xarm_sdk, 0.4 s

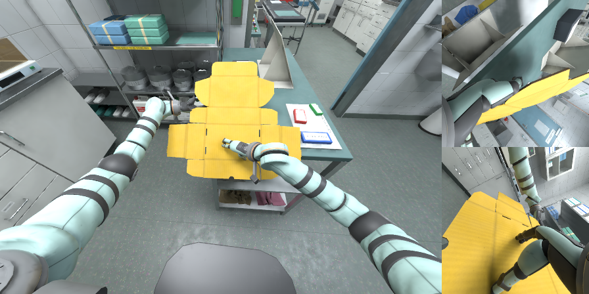R 503 3 872, 45 12 -88, 39 86 32, 81, tips 12 -12 103, 18 89 104, 4 91 105. L 679 134 989, 19 -84 50, -28 44 85, 8, tips 47 -68 70, 18 -89 104, 3 -90 105. Base. Camera 146 9 1344, 62 8 -78, 11 -99 -2
right.set_servo_cartesian([503.1, 3.1, 872.3, 160.1, 20.0, 148.7])
right.set_gripper_position(850)
right.move_thumb(12.3, -12.0, 102.7)
right.move_index(17.7, 89.1, 104.2)
right.move_middle(4.0, 90.7, 104.6)
left.set_servo_cartesian([678.9, 134.5, 989.0, 59.6, -8.7, 18.0])
left.set_gripper_position(87)
left.move_thumb(47.3, -68.4, 70.4)
left.move_index(17.9, -88.9, 104.3)
left.move_middle(3.5, -89.5, 105.1)
base.move(0.0, 0.0, 0.0)

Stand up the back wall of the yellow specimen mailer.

right.set_servo_cartesian([507.2, 2.9, 864.1, 159.9, 19.6, 148.7])
right.set_gripper_position(783)
right.move_thumb(16.4, -4.0, 104.7)
right.move_index(17.8, 89.2, 104.5)
right.move_middle(3.5, 88.1, 106.1)
left.set_servo_cartesian([683.2, 136.2, 986.0, 59.6, -8.6, 18.1])
left.set_gripper_position(93)
left.move_thumb(46.5, -68.2, 70.9)
left.move_index(17.8, -88.4, 104.7)
left.move_middle(3.5, -89.7, 105.0)
base.move(0.0, -0.2, 0.0)
